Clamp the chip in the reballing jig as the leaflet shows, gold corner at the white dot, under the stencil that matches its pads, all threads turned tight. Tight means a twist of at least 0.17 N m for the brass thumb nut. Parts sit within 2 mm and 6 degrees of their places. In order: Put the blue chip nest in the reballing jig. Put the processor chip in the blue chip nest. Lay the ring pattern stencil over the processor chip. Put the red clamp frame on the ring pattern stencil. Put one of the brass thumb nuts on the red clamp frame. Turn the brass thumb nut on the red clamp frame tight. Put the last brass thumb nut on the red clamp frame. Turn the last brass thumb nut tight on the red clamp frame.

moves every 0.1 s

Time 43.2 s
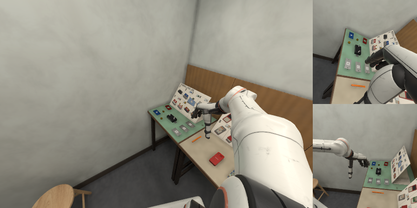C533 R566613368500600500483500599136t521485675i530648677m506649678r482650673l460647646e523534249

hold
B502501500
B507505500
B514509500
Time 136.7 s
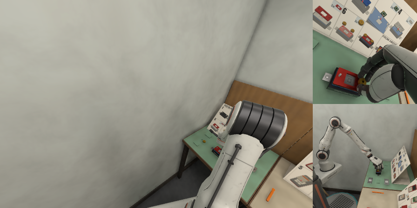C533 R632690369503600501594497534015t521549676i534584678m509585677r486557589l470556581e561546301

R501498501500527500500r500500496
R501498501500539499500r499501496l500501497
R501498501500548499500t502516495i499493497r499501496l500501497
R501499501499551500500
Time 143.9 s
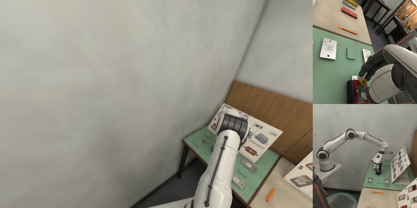C533 R633690369500600497514498401023t521545676i534590678m509589678r486560581l468558574e576579328

R497498499499446498500
R497498498499447499500t500499500m500501500r500499503l501499503
R498497498500448499500l501498505
R498497498500448499500l501498505
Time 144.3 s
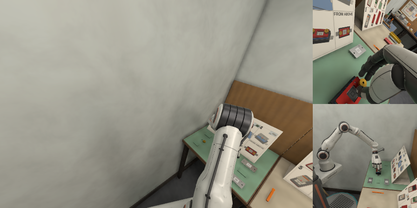C533 R633690370502600498576497435025t521544676i534590678m509590678r486559584l469557577e564561319

R498498498500449499500r500499503l501499505
R498498498501450499500l501500502
R498498498501453500500r500500503l501500502
R497499497501457500500t500499500i500497500m500497500r500499507l501500504
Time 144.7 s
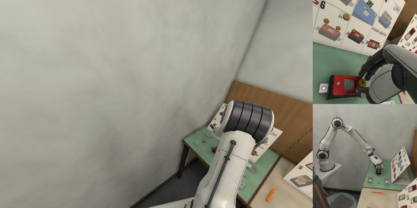C533 R633690370503600500599497513025t521543676i534590678m509590678r486558588l470556581e561549306

R497499497501470500500i500495500m500495500
R497499497501484500500i500495500m500495500
R499499499501493500500i500495500m500495500
Rt500501500i500499500m500499500
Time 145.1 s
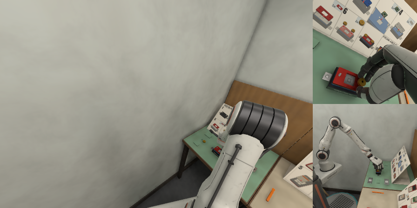C533 R632690369503600501593497536022t521542676i534585679m509585679r486557593l470556585e561546301

Rt501506499i499497499m500497499r500500499l500500499
Rt501511497i499495498m500496497r500500496l500500496
Rt501514496i498493497m500494496l501500496
R499499500501503500500m500494497r500500496l501501496
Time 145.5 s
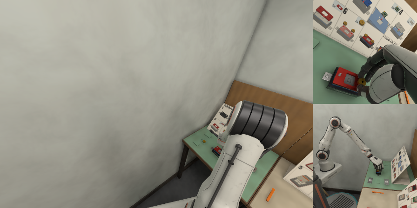C533 R632690369503600501593497536016t522548675i534585678m509585677r486557590l470556581e561546301

R500498500501514500500i499492498m500493498r500500496l501501496
R500498501500527499500t501511497r500500496
R501498501499539499500i499493498r500501496l500501497
R500498501499548500500t502512497r500501496l500501497
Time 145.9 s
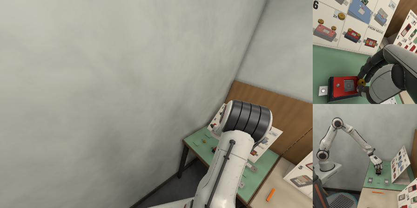C533 R633690369504600501599496489015t521546676i534582678m509583678r486558585l470557577e560549307

R500499501499551500500
R500499501499551500500i499496498r499501496l500501497
R500499502499553500500
R501499502499553501500
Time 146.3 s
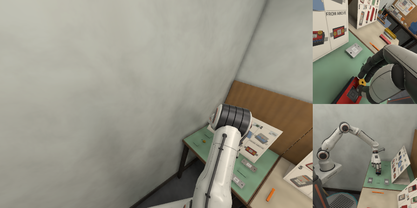C533 R633690369503600498561496421015t520547676i534583677m509584678r486558581l469559574e564562321

R501499501499554501500t503513497i499495499r500502499l500501498
R502499501500554501500
R502500501500554500500
R502500500501553500500t503511497i499493498m499492496r499502499
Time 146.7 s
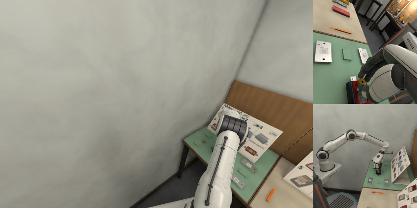C533 R633690369501600495483496402015t521549676i534584678m509585678r486560580l469559572e577582329

R502500499501553501500
R502499499501553501500
R501499499502552501500
R501499498502550500500t502510497
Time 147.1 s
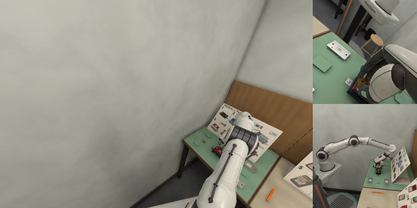C533 R633690369498600496423496436015t522548676i534584678m508585678r485561579l469560572e590594325

R501499498502540500500t501505499i499497499m500497499
R501499499502523501500t499500500i500501500m500501500
R501498499502511501500t500499500
Rt500499500i500502500m500502500
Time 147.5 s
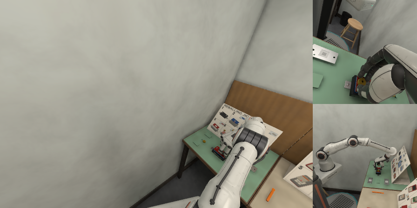C533 R633690369496600498404496472018t521547676i535586678m508587678r485561579l469560572e594592319

R499499500501492500500t501498500i500502500m500501500
R499499500501477500500t500497500i500503500m500502500
R499500501501464500500t500498500
R499500501500453499500
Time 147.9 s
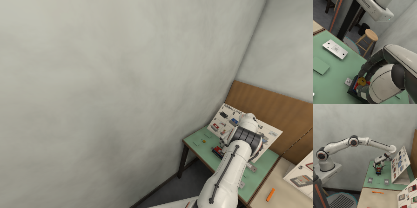C533 R633690369497600499423497437023t521545676i535589678m508589678r485561579l469560572e591594323

R498500501499447499500
R497499500499446499500m500500499r501500500l499500500
R497498500499445499500
R498498500498446499500
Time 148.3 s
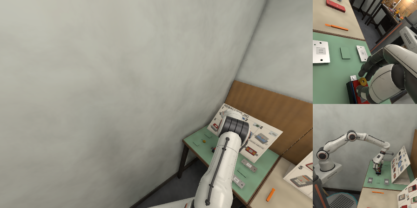C533 R633691370499600498484498401023t521545676i535589678m508589678r486561579l468560572e579583328

R498498499498447499500
R497498499499445499500
R497497498500447499500r499500501l501500501
R498498498500448499500t500499500i499501499m500501500r499499502l502498504
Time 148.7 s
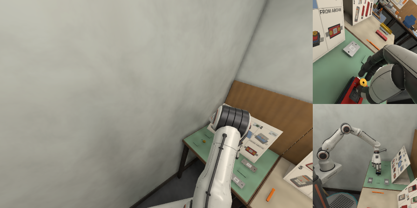C533 R633691369501600497562497421023t522545676i535589678m508590677r486561579l468560572e566565322

R498498498500449499500r500497509l503496505
R497498498500449499500i500501500l501498506
R497498498501450499500r500498506l501499505
R498499498501454499500l500500502
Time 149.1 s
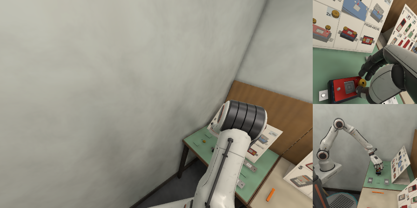C533 R633690370504600499600496496026t522543676i534590678m508590678r486558589l469556579e561551310

R498499497501458500500i499498500m501499500r500499506l501499506
R497499497501469501500t499499500i499495500m501493500r500499505
R497499498501482500500i500495500m500496500
R498499499501492500500i500495500m500495500
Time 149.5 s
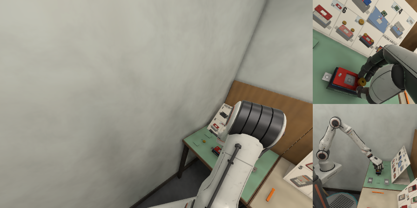C533 R632690369503600501593497535022t521542676i534586678m509586678r486557594l470555584e561547301

Rm499500500
Rt501503499i499498499m500498499r500500499l500500499
Rt501509498i499496498m500496498r500500496l500501497
Rt501513497i499494497m500493497l501501496
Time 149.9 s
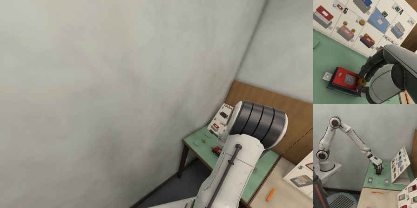C533 R632690369503600501593497536017t522547675i534585678m509586678r486557591l470556582e561546301

Rt501511498i499493498r500500496l501501496
R499499499500502500500t501512497i499492498m499492497r500500496l501501496
R500499500501512499500t502522493i498487496m499487495r500500496
R500499501500524499500t503527490i497485494m499485493r500501496l500501497
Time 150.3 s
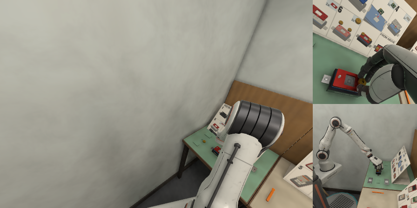C533 R632691369504600502597496523014t522548675i534583678m508584677r486557586l470557578e561547302

R501499501500536500500t503529489i497484494m500485493r500501496l500501497
R501499501500545500500i497485495r500501496l500501497
R501498501499550500500t503530489m500486494r499501496l500501497
R500499501498550500500t504530489l500501497
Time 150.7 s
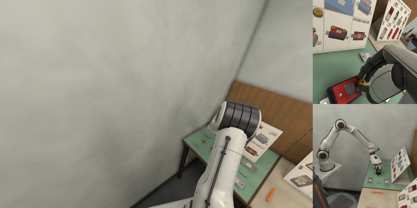C533 R633690369503600500594497465014t521547676i534582677m509583677r486558582l469558574e561554313

R500499501499549500500r499502498
R500500501499550500500
R501500501499549501500
R501500500500550501500t507530489m498483492r500502499
